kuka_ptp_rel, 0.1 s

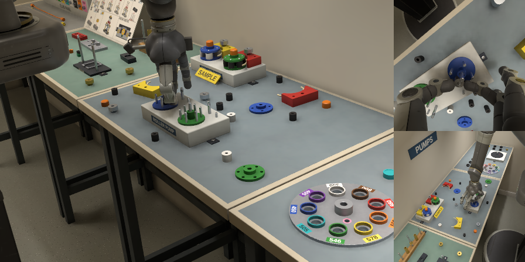R joints -12 40 -4 130 12 12 -61, 441 56 64, 0 0 -100, 60 80 0, 17, tips 0 -21 158, 30 96 176, 0 19 160, -30 95 176. Torso joints 925. Base. Camera -175 -1113 602, 45 78 -44, 84 -54 -10

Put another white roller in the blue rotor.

GRIP(21.6)
SET_index({index_x 0.0, index_y 7.9, index_z -4.9})
SET_ring({ring_x 0.0, ring_y 8.0, ring_z -5.0})
